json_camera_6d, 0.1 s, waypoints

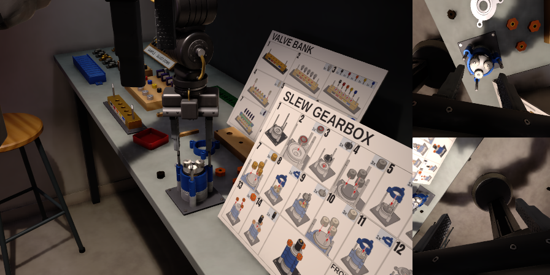R -54 -84 433, 1 89 46, -16 45 -88, 110. L -29 14 925, 2 89 46, 100 1 -6, 56. Camera 567, -1 -89 -46
{"right": {"position": [-0.054, -0.084, 0.433], "rotation": [0.987, 0.065, -0.150, -0.163, 0.453, -0.876], "gripper": 0.110}, "left": {"position": [-0.029, 0.014, 0.925], "rotation": [0.055, -0.458, 0.887, 0.998, 0.007, -0.058], "gripper": 0.056}}

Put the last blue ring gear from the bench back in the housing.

{"right": {"position": [-0.054, -0.084, 0.434], "rotation": [0.988, 0.059, -0.142, -0.153, 0.453, -0.878], "gripper": 0.110}, "left": {"position": [-0.027, -0.002, 0.941], "rotation": [0.061, -0.459, 0.886, 0.998, 0.012, -0.063], "gripper": 0.056}}
